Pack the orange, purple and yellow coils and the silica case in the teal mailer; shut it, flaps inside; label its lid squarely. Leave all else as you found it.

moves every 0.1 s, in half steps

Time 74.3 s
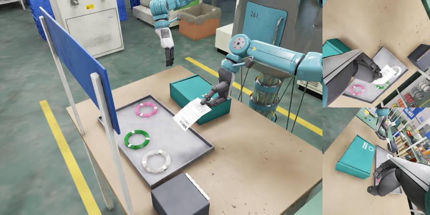C538 R501624494499600509513509401036t515521625i521572625m504572625e519582580 L529625416416528453474404490000t515459624i520448625m504449625e614587391

L508486612505502489500
L510486612503502488500
L510486612503502488500
L510488612503502490500
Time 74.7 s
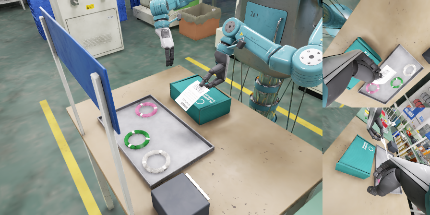C538 R501624494499600509513509401036t515521625i521572625m504572625e519582580 L531622440418536455466407488000t515459624i520448625m504449625e599590402

L512488611503500490500e434502572
R501502496 L512490611503500490500e429482572
R513508474 L512492611503500490500e427462572
R526514449 L513498607501502490500t500488496e433454574
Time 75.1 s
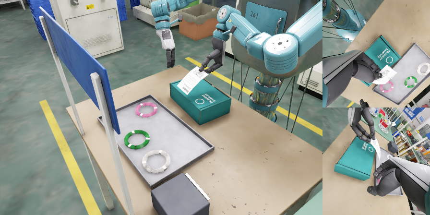C538 R502625492499600509513509401036t515521625i521572625m504572625e518583579 L533621461421542456460409487000t515459624i520448625m504449625e584587418

R538520425500498500500 L510512579503502488500e454464558
R545524417500496500500 L508530548503500488500e476482535
R540522426 L508542523505500487500e494502515
R529516444498498499500 L508546510507502487500
